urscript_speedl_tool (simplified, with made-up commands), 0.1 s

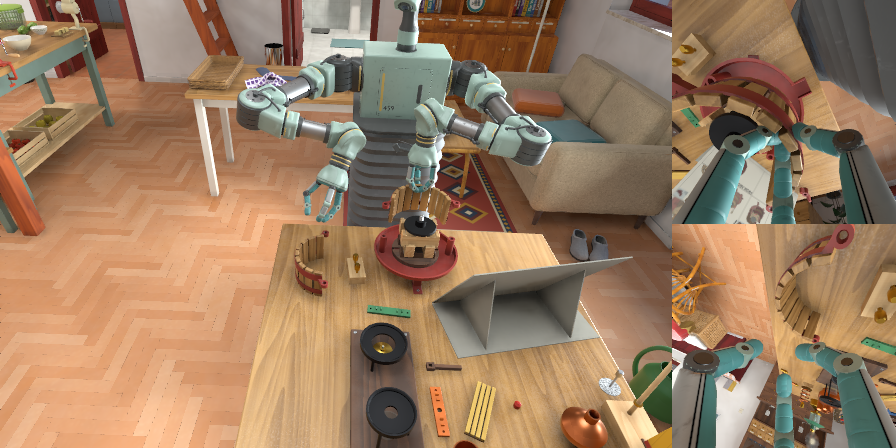R -29 724 979, -35 80 -49, 87 9 -48, 40, tips 0 -34 146, 20 11 147, -23 14 146. L 281 713 1123, 0 100 -6, 1 6 100, 5, tips 0 17 145, 5 -5 145, -5 -5 145. Base. Camera 940, 2 61 79, 100 -3 0

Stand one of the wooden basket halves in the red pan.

right: speedl(in_tool([0.000, 0.000, 0.000, 0.00, 0.00, 0.00]), a=5)
right: rq_move(183)
right: set_thumb([0.000, 0.000, 0.000])
right: set_index([0.000, 0.000, 0.000])
right: set_middle([0.000, 0.000, 0.000])
left: speedl(in_tool([0.001, 0.007, 0.132, 0.00, 0.00, 0.00]), a=5)
left: rq_move(215)
left: set_thumb([0.000, 0.000, 0.000])
left: set_index([0.000, 0.000, 0.000])
left: set_middle([0.000, 0.000, 0.000])
set_base([0.000, 0.000, 0.00])
